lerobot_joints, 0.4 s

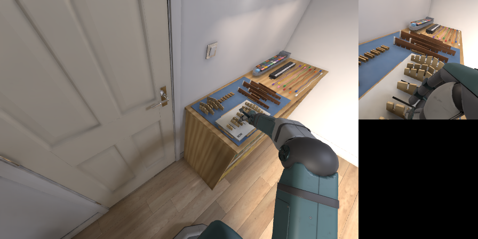R joints -34 54 75 4 42, 668 449 896, 0 49 -87, 100 2 2, 7, tips 15 35 125, 21 58 126, 4 58 125. Torso joints 613. Base. Head 52 49. Camera -11 235 1562, 41 52 -75, 78 -62 0
{"j1.pos": -33.9, "j2.pos": 54.2, "j3.pos": 75.3, "j4.pos": 3.7, "j5.pos": 42.3, "grip.pos": 8, "thumb_x.pos": 14.8, "thumb_y.pos": 35.3, "thumb_z.pos": 124.8, "index_x.pos": 21.3, "index_y.pos": 57.9, "index_z.pos": 125.8, "middle_x.pos": 4.2, "middle_y.pos": 57.7, "middle_z.pos": 125.1, "t1.pos": 612.9, "forward.pos": 0.0, "left.pos": 0.0, "turn_left.pos": 0.0, "pan.pos": 51.5, "tilt.pos": 48.6}

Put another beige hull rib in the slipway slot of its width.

{"j1.pos": -38.5, "j2.pos": 51.0, "j3.pos": 76.1, "j4.pos": 6.7, "j5.pos": 48.4, "grip.pos": 15, "thumb_x.pos": 14.9, "thumb_y.pos": 32.2, "thumb_z.pos": 124.0, "index_x.pos": 21.4, "index_y.pos": 61.3, "index_z.pos": 125.3, "middle_x.pos": 4.1, "middle_y.pos": 61.5, "middle_z.pos": 125.1, "t1.pos": 612.9, "forward.pos": 0.1, "left.pos": 0.0, "turn_left.pos": 0.0, "pan.pos": 51.5, "tilt.pos": 48.6}
